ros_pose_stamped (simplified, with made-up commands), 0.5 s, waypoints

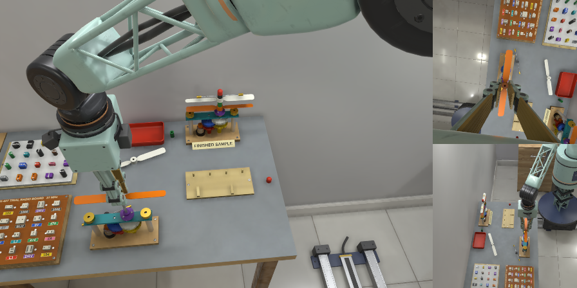R 537 -787 208, 0 0 -100, -51 -86 0, 18. Base. Camera 600 -331 879, -37 -51 -78, -81 58 1
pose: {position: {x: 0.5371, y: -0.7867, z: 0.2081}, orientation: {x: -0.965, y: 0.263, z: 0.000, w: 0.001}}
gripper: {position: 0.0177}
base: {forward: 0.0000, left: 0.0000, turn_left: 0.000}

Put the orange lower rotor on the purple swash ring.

pose: {position: {x: 0.5373, y: -0.7869, z: 0.1588}, orientation: {x: -0.965, y: 0.263, z: 0.000, w: 0.002}}
gripper: {position: 0.0000}
base: {forward: -0.0001, left: 0.0000, turn_left: 0.000}
